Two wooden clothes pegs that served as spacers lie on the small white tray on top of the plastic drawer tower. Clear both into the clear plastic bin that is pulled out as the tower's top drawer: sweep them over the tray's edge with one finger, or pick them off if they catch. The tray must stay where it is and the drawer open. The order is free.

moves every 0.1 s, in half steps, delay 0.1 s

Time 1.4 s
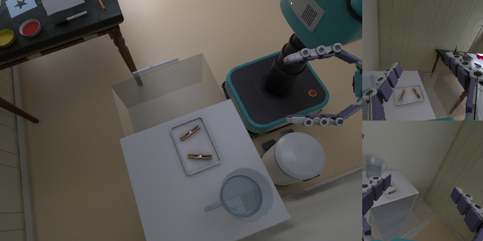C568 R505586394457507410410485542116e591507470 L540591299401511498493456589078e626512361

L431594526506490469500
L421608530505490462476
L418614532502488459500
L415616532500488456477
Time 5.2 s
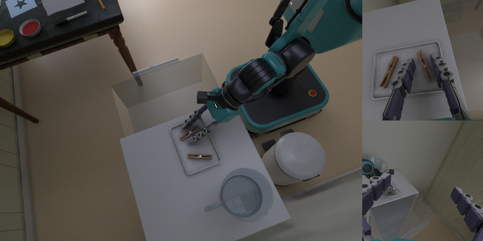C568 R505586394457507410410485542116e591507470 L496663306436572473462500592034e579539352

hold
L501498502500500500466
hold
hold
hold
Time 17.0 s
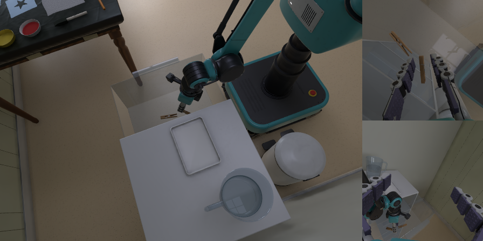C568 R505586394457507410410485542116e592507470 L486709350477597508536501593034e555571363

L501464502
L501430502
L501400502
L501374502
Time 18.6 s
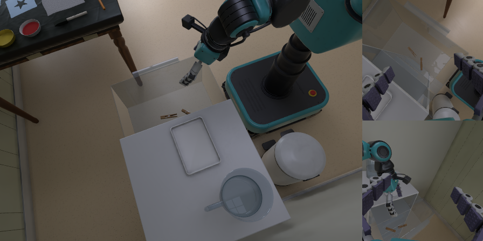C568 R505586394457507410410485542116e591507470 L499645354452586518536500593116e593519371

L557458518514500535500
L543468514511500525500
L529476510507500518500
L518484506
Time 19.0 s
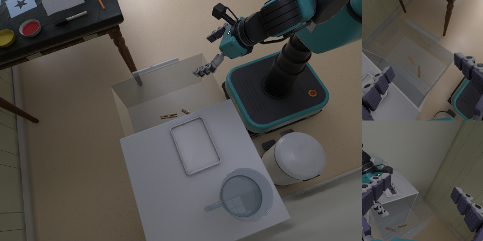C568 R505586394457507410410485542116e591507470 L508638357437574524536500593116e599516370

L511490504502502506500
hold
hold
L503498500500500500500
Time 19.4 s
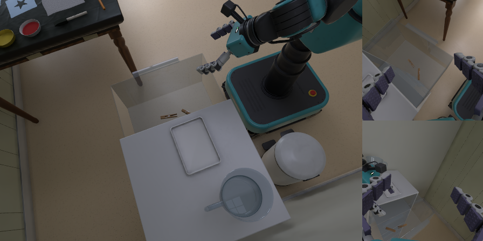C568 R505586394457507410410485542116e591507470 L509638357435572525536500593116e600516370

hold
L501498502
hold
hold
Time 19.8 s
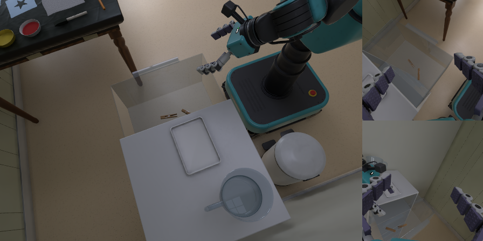C568 R505586394457507410410485542116e591507470 L509638357435572525536500593116e600516370

hold
hold
hold
hold
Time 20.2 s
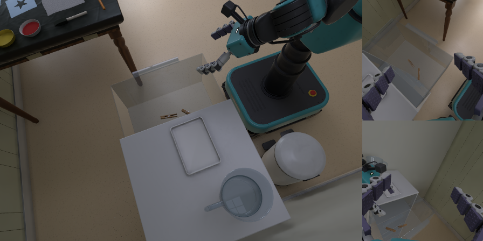C568 R505586394457507410410485542116e591507470 L509638357435572525536500593116e600516370

done
